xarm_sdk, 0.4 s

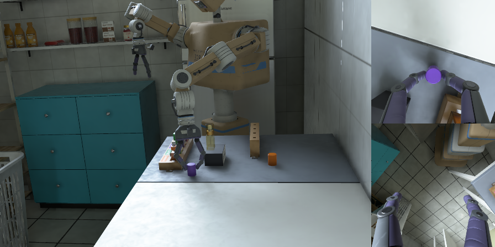R 308 -269 271, 0 0 -100, 0 100 0, 126, tips 0 -74 146, 0 74 147. L 538 446 35, 11 23 -97, 90 -43 0, 25, tips 0 22 146, 0 -20 146. Base. Camera 1321 1584 581, -54 -80 -27, -81 58 -7
right.set_servo_cartesian([308.2, -268.9, 271.0, 179.9, -0.2, 179.9])
right.set_gripper_position(850)
right.move_thumb(0.0, -74.4, 146.1)
right.move_index(0.0, 73.7, 146.7)
left.set_servo_cartesian([537.7, 445.9, 35.2, 179.9, -15.1, 64.5])
left.set_gripper_position(169)
left.move_thumb(0.0, 21.7, 145.7)
left.move_index(0.0, -19.9, 146.2)
base.move(0.0, 0.0, 0.0)

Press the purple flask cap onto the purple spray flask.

right.move_index(0.0, 73.6, 146.8)
left.set_servo_cartesian([529.8, 431.6, 93.0, 179.9, -15.0, 64.5])
left.set_gripper_position(67)
left.move_thumb(0.0, 7.0, 140.4)
left.move_index(0.0, 1.9, 137.9)
base.move(0.0, 0.1, 0.0)
